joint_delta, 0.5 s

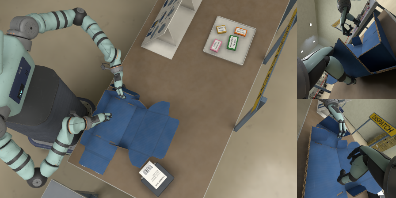R joints 40 40 -44 123 48 -81 59, 463 -62 887, 19 9 -98, 81 55 21, 25, tips 13 13 90, 13 65 91, 5 37 62. L joints 37 48 -40 99 100 -35 -45, 519 98 866, 36 -38 -85, -23 85 -48, 53, tips 5 -1 104, 17 -64 105, 4 -68 104. Torso joints 241. Base. Camera 838 -368 2422, -11 28 -95, 98 19 -6

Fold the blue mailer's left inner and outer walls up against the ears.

R573582469408625687188492t501506500i501494500m500500501 L494499502501499505495490t504491501i501499500m500500500 B500500500
